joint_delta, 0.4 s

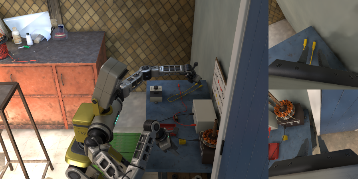R joints 85 45 -50 118 -105 103 49, 460 -167 970, 55 15 -82, 25 -97 0, 31. L joints 95 67 -95 55 -115 63 47, 541 668 834, 37 49 -79, 79 -61 0, 31. Torso joints 227. Base. Camera 521 -1236 2090, -19 80 -57, 98 21 -4

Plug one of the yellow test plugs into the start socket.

L470458505409529457455500 B500500500
